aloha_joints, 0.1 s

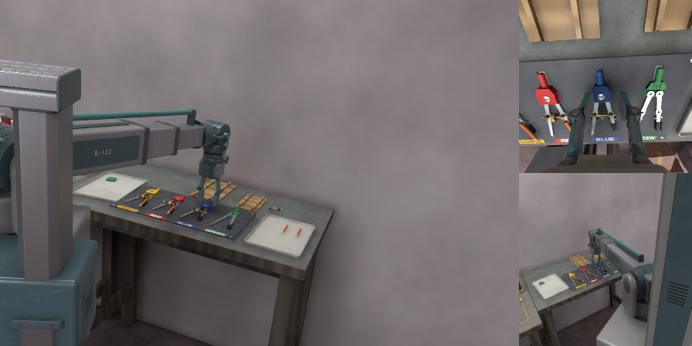R joints 38 86 102 102 0 -87 -12, 569 -407 48, -1 0 -100, -44 -90 0, 41. Torso joints 606. Base. Camera -797 -334 607, 94 -16 -31, -12 -98 13
[0.665, 1.509, 0.102, 0.102, -0.001, -1.518, -0.214, 0.43, 0.606, 0.000, 0.000, 0.000]

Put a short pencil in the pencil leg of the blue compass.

[0.734, 1.525, 0.109, 0.109, -0.002, -1.535, -0.284, 0.16, 0.606, 0.000, 0.000, 0.000]
